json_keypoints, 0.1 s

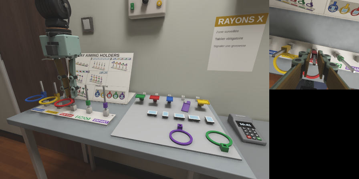R 550 46 99, 2 1 -100, 7 -100 0, 20. Camera 135 -400 284, 90 30 -31, 31 -95 -1
{"arm": {"points": [547.7, 45.5, 219.4, 548.2, 66.2, 99.5, 551.0, 26.0, 99.3]}}

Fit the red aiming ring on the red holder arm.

{"arm": {"points": [547.8, 45.4, 219.2, 547.8, 71.8, 99.3, 551.5, 20.6, 99.1]}}
